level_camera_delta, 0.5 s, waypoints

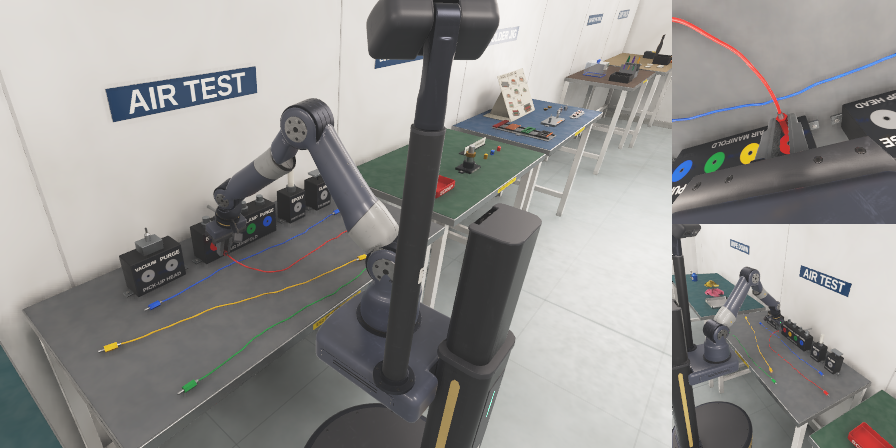R -319 737 1095, -22 95 21, -68 0 -74, 14. Base. Camera 800, 1 50 86, 100 -3 0

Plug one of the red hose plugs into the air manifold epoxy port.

R489499517500500500486 B500500500
